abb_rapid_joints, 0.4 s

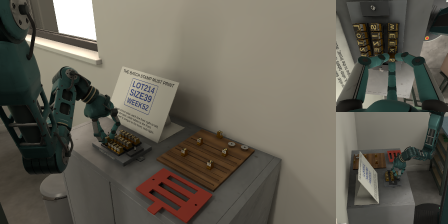R joints -62 8 115 -47 -104 -124, 324 251 956, 11 -5 -99, -96 26 -12, 13, tips 0 -16 152, 14 8 153, -11 6 151. Torso joints 764. Base. Camera 89 -520 1426, 49 76 -43, 84 -54 0
MoveAbsJ [-61.8,7.5,115.2,-47.3,-103.9,-123.6], vmax, fine, tool0;
g_MoveTo 13.4;
Set_thumb [0.0,-16.1,152.4];
Set_index [14.5,8.4,152.7];
Set_middle [-10.6,6.1,151.3];
Set_torso [763.9];
Set_base [0.0,0.0,0.0];

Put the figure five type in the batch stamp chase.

MoveAbsJ [-59.2,6.9,115.6,-42.6,-103.1,-123.1], vmax, fine, tool0;
g_MoveTo 0.0;
Set_thumb [0.0,-11.7,150.9];
Set_index [7.8,4.5,149.7];
Set_middle [-9.4,6.0,150.9];
Set_base [-0.2,0.0,0.0];
